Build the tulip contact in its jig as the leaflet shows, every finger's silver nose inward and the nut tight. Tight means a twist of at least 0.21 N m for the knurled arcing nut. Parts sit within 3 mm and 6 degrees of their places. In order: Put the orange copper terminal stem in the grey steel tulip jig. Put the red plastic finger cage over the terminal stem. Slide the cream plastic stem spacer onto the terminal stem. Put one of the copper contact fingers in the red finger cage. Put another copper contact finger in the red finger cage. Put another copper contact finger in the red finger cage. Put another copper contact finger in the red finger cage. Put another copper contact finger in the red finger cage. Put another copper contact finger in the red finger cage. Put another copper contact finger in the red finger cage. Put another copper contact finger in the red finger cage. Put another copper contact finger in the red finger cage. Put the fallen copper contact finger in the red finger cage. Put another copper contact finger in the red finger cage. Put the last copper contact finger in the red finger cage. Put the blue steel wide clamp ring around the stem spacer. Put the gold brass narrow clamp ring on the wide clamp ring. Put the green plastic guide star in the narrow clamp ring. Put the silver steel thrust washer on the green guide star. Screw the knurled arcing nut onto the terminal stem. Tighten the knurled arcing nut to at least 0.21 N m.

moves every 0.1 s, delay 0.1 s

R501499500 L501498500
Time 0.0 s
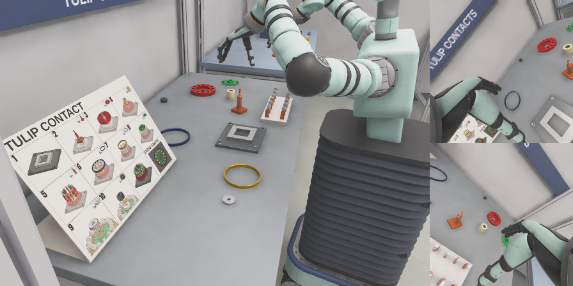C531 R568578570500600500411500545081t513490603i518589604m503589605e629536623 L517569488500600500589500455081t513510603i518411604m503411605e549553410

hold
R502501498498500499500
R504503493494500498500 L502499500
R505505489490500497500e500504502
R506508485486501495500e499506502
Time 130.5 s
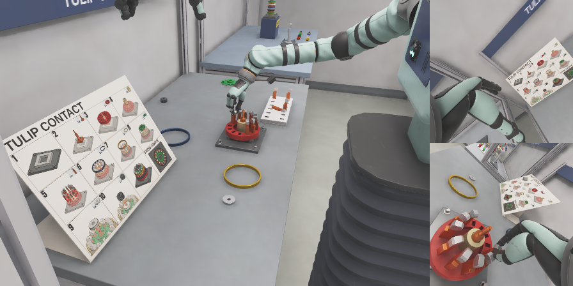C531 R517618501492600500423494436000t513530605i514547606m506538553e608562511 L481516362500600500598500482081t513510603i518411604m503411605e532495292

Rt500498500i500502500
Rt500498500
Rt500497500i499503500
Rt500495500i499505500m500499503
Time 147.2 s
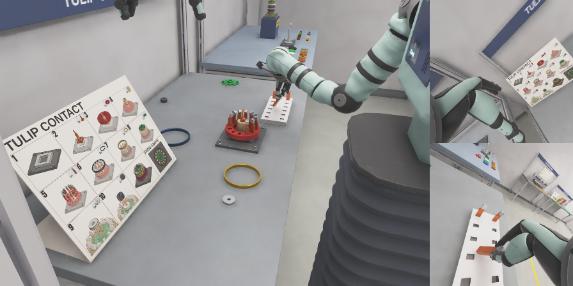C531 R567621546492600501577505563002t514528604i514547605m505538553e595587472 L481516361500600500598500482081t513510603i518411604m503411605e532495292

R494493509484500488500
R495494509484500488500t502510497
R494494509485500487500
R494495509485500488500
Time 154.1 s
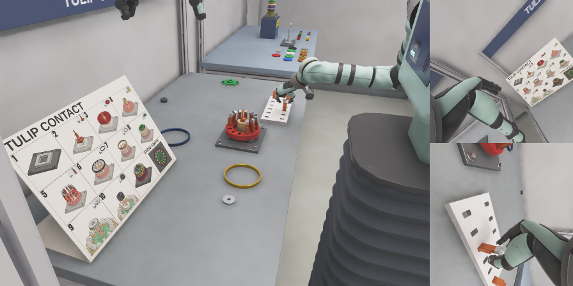C531 R571624542522584550405508529016t513519605i513559606m506537562e653581491 L481516362500600500598500482081t513510603i518411604m503411605e532495292

R501484500
R501488500
R501494500
hold
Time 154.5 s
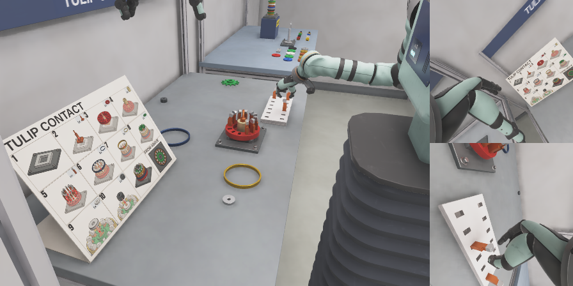C531 R572619542522584550405508529016t513519605i513559606m506537562e653580492 L481516362500600500598500482081t513510603i518411604m503411605e532495292

hold
R502494500497492501500t499503500i500496500
R503491500493482502500t499505500i500494500
R504491500489471501500t500505500i500495500
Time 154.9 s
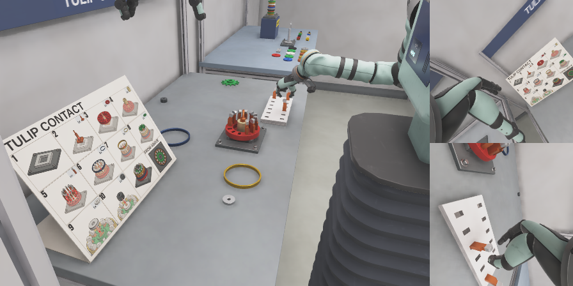C531 R571618542517586549402508521014t513521605i513557606m506537562e657575496 L481516362500600500598500482081t513510603i518411604m503411605e532495292

R505492501486464501500i500497499e516441541
R505493503484461499500t501507498i501493498m500500499e502445537
R504494504484461497500t500501500i500498500m500500501e486465528
R501495504484460496500t500504499i501496499m499500500e471488519
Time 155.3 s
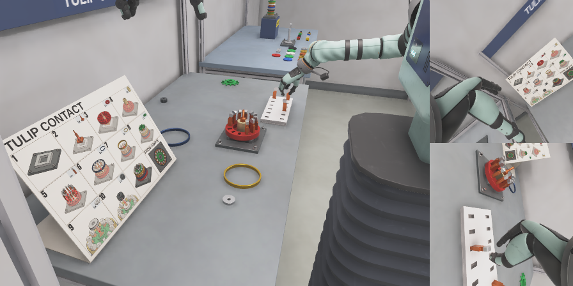C531 R573616542497594533406509466005t513527604i513551604m506537562e659554511 L481515362500600500598500482081t513510603i518411604m503411605e532495292

R500497502484459494500t500506498i501494498m500500497
R499500501486460492500t500499501i500503501m500500501
R499503501489462490500m500500501
R500504500492470491500i499506502
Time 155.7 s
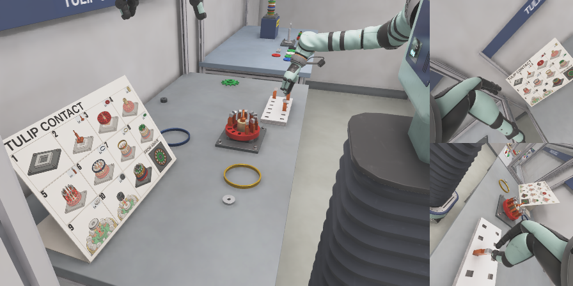C531 R573617542494599508443503418001t513529604i514549604m505536561e638555517 L481516362500600500598500482081t513510603i518411604m503411605e532495292

R500505500496480493500
R501503499498489496500t500499500
hold
R501499499500499499500
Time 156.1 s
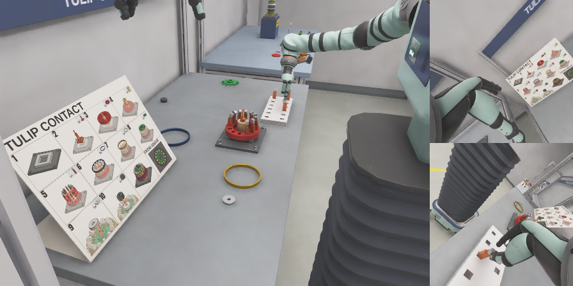C531 R572619543500600500466500406006t513526605i513553606m505537562e628555518 L481516362500600500598500482081t513510603i518411604m503411605e532495292

R501499499
hold
hold
hold
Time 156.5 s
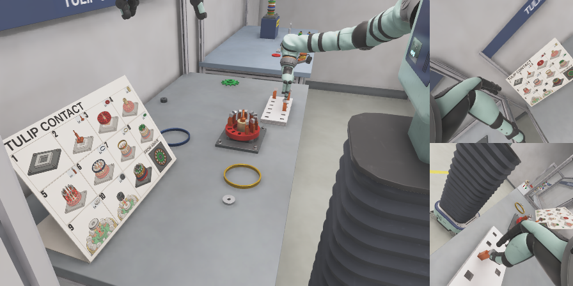C531 R573619542501600501467501406007t513525605i513553606m505537562e627555518 L481515362500600500598500482081t513510603i518411604m503411605e532495292

hold
R500505499t500506500i501494500
R500511500
R500509500t500506500i501494500
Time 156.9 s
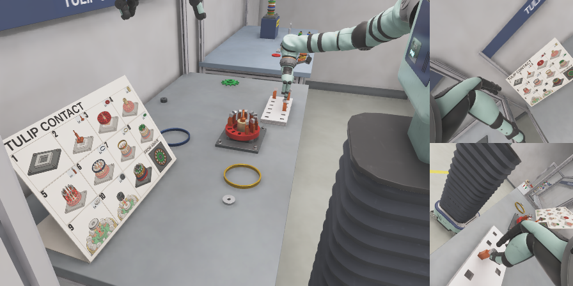C531 R572622542501600500467501406004t513527605i513551606m505537562e625557517 L481516362500600500598500482081t513510603i518411604m503411605e532495292

R500505499t500504500i501493500
R501502499t500504498i500495498
Rt501508497i501491497m500500498
Rt501511496i501490496m500500497
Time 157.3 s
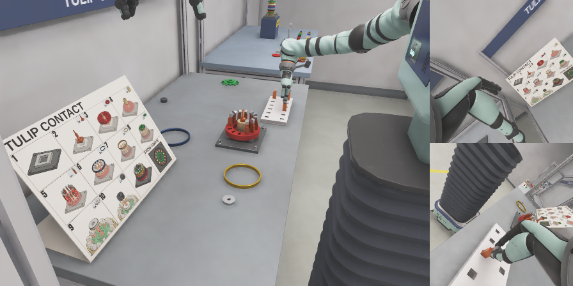C531 R572624543501600500467501406000t513529605i514547606m505537562e625558517 L481516362500600500598500482081t513510603i518411604m503411605e532495292

hold
R501497500i502490496m500500497
R500488499500501500500m500500497
R498478497500503500500
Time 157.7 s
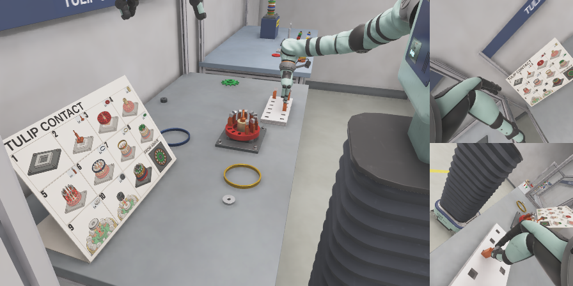C531 R572622543501600500466501406000t513530605i514547606m505537558e626557517 L481516362500600500598500482081t513510603i518411604m503411605e532495292

R491469488500513500500
R482462475500524500500m500500497
R474461464500529501500
R468464457499529501500
